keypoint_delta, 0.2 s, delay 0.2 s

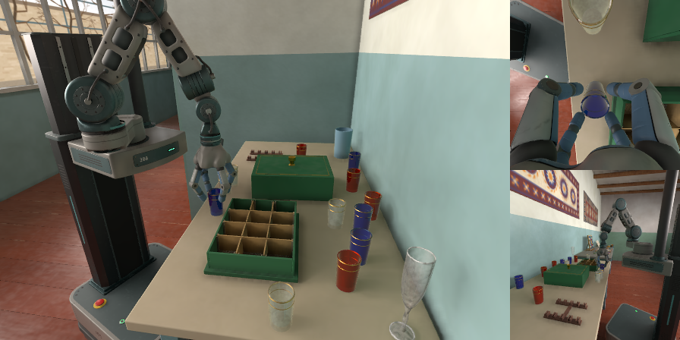R -135 405 797, 0 100 0, 60 0 -80, 61, tips 0 -40 158, 40 0 158, 0 40 158, -40 0 158. Base. Camera 481, -1 39 92, 100 2 0

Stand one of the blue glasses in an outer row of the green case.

R500500500511500486489500514t500510500i492500500m500490500r508500500 B500500500
